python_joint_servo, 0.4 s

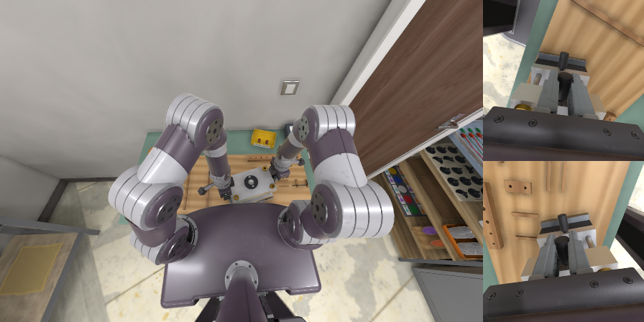R joints 3 -1 74 94 1 14 -108, 320 -204 176, 0 1 -100, -97 -23 0, 19. L joints -35 22 39 121 16 -1 -58, 260 51 180, 0 1 -100, 97 23 0, 19. Torso joints 908. Base. Camera 10 -8 916, 49 -4 -87, -8 -100 0
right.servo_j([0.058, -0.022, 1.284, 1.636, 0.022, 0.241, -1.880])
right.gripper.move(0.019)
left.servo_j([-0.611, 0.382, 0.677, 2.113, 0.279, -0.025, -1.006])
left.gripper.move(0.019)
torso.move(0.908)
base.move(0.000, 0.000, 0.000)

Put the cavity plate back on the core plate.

right.servo_j([0.055, 0.000, 1.294, 1.622, 0.000, 0.221, -1.854])
right.gripper.move(0.000)
left.servo_j([-0.614, 0.326, 0.792, 2.037, 0.263, -0.015, -0.985])
left.gripper.move(0.000)
torso.move(0.909)
